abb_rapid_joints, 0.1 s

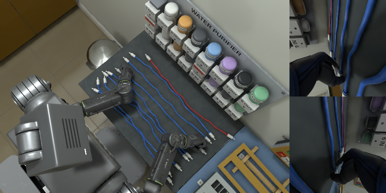R joints -3 16 -26 90 -46 -67 26, 439 -295 12, 0 -74 -67, 100 0 0, 13, tips 13 22 104, 13 57 105, 5 36 63, -8 34 56, -18 33 50. L joints -7 2 -18 90 -59 -71 25, 407 253 12, -11 73 -67, -99 -15 1, 11, tips 13 -23 105, 13 -57 105, 5 -37 63, -8 -34 56, -18 -33 50. Torso joints 876. Base. Camera 183 -177 1286, 17 19 -97, 74 -67 0
T_ROB_R: MoveAbsJ [-2.7,16.4,-25.7,89.6,-45.6,-67.3,26.2], vmax, fine, tool0;
T_ROB_R: g_MoveTo 12.6;
T_ROB_R: Set_thumb [12.8,21.8,104.1];
T_ROB_R: Set_index [13.0,57.5,104.9];
T_ROB_R: Set_middle [5.1,36.5,62.8];
T_ROB_R: Set_ring [-8.2,34.0,55.9];
T_ROB_R: Set_little [-18.0,32.8,50.2];
T_ROB_L: MoveAbsJ [-7.2,1.5,-18.4,89.6,-58.8,-70.5,25.0], vmax, fine, tool0;
T_ROB_L: g_MoveTo 11.3;
T_ROB_L: Set_thumb [13.0,-23.1,104.6];
T_ROB_L: Set_index [13.1,-57.4,104.9];
T_ROB_L: Set_middle [5.3,-36.6,62.6];
T_ROB_L: Set_ring [-8.2,-33.8,55.9];
T_ROB_L: Set_little [-17.9,-33.2,50.5];
Set_torso [876.3];
Set_base [0.0,0.0,0.0];

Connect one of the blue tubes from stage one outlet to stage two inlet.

T_ROB_R: MoveAbsJ [-3.1,16.4,-25.7,90.0,-45.8,-67.5,26.2], vmax, fine, tool0;
T_ROB_R: g_MoveTo 7.8;
T_ROB_R: Set_thumb [12.8,25.8,104.1];
T_ROB_R: Set_index [12.9,55.4,104.9];
T_ROB_R: Set_middle [5.0,36.5,62.9];
T_ROB_R: Set_ring [-8.2,34.0,56.0];
T_ROB_R: Set_little [-17.5,33.5,49.9];
T_ROB_L: MoveAbsJ [-7.3,1.5,-18.4,89.8,-58.8,-70.6,24.9], vmax, fine, tool0;
T_ROB_L: g_MoveTo 6.4;
T_ROB_L: Set_thumb [13.0,-27.1,104.6];
T_ROB_L: Set_index [13.0,-55.3,104.9];
T_ROB_L: Set_middle [5.3,-36.6,62.7];
T_ROB_L: Set_little [-17.7,-33.2,50.6];
